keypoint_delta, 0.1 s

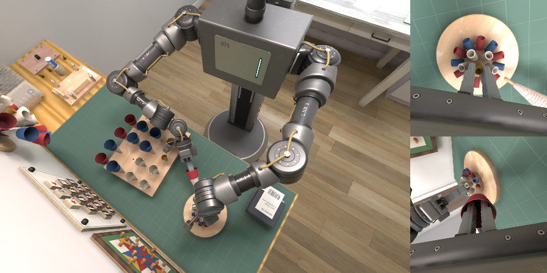R -109 814 182, 24 52 -82, -10 85 51, 10. L -62 843 28, -12 99 -8, -52 1 86, 14. Base. Camera 925, -6 91 40, 100 7 0

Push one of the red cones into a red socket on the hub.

R511500502493497495493504500 L499501500504500497499500504 B500500500
